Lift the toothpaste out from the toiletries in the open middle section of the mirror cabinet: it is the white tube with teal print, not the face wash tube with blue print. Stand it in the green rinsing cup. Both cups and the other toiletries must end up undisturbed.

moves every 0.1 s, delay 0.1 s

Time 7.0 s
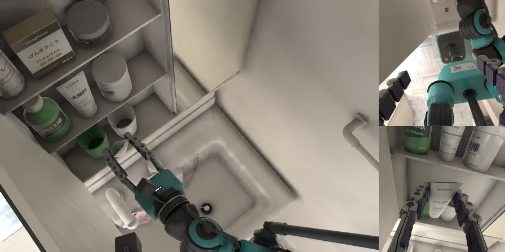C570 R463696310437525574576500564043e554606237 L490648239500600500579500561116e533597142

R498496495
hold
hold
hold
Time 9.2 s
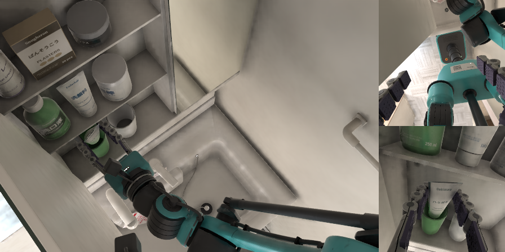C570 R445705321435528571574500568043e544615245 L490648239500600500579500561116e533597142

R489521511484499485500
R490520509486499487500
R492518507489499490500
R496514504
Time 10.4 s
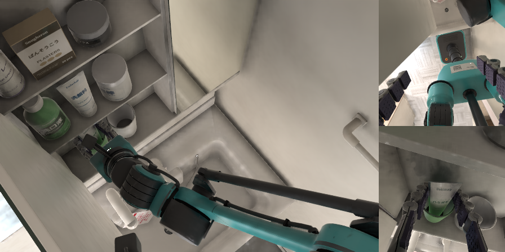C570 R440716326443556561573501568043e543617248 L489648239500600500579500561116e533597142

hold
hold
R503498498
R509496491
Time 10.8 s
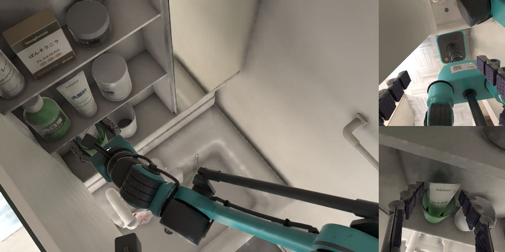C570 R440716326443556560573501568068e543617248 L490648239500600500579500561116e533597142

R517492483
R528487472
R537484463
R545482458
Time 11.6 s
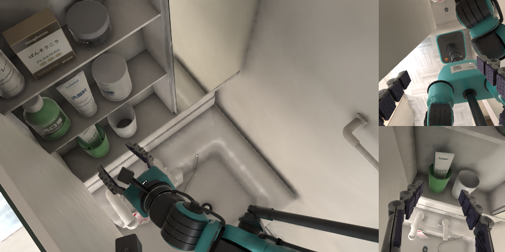C570 R461708306443556561573501568068e557604237 L490648239500600500579500561116e533597142

hold
hold
R501498499
hold
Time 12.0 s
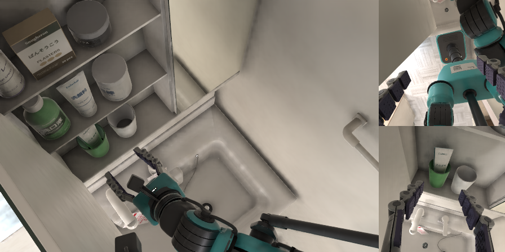C570 R464708304443556560573500568068e561602234 L489648239500600500579500561116e533597142

hold
hold
hold
hold
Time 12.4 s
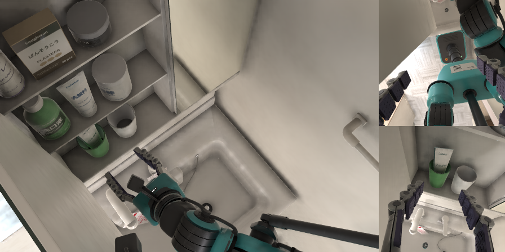C570 R464707304443556560573500568068e561602234 L490648239500600500579500561116e533597142

hold
hold
hold
hold
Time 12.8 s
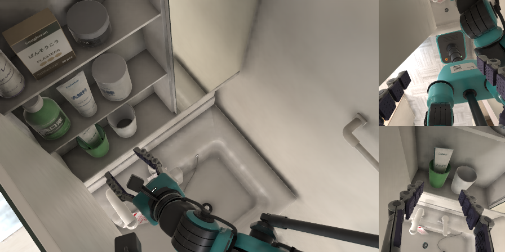C570 R464708304443556560573500568068e561602234 L489648239500600500579500561116e533597142

hold
hold
hold
hold
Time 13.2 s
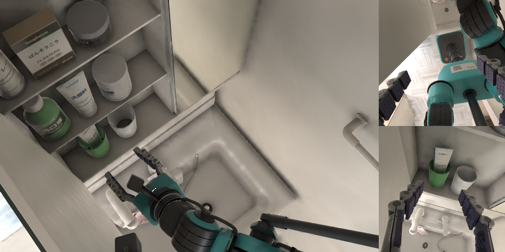C570 R464708304443556560573501568068e561602234 L490648239500600500579500561116e533597142

done
